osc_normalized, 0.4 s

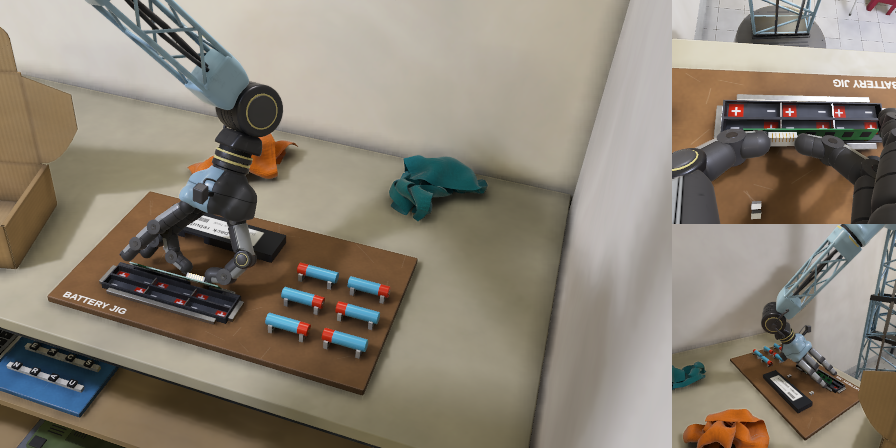R 559 -125 47, -54 16 -83, 17 98 8, 24, tips 0 -26 158, 30 108 170, 0 21 160, -30 109 169. Camera -275 -498 839, 78 14 -61, 21 -98 4

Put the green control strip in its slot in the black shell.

[-0.001, 0.002, -0.018, 0.017, 0.060, 0.000, 0.88, 0.000, 0.000, 0.000, 0.000, 0.000, 0.000, 0.000, 0.000, 0.000, 0.000, 0.000, 0.000]
